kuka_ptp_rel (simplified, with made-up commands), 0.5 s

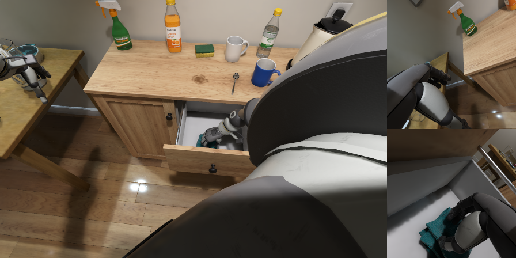R joints 24 56 -63 67 130 -29 -101, 396 -355 627, 0 0 -100, 52 85 0, 30, tips 13 19 104, 18 61 105, 3 62 105, -10 62 103, -23 64 92. L joints 62 16 -42 88 31 -82 25, 677 39 1020, 4 -1 -100, -95 31 -4, 81, tips 13 10 103, 18 -89 104, 3 -89 105, -11 -90 102, -24 -88 86. Torso joints 263. Camera 149 -45 1351, 43 -35 -83, -63 -77 0

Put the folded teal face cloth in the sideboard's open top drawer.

R: PTP_REL {A1 -1.02, A2 -4.19, A3 2.49, A4 -6.62, A5 0.97, A6 -2.41, A7 -4.59}
R: GRIP(30.1)
R: SET_thumb({thumb_x 0.0, thumb_y -1.2, thumb_z 0.4})
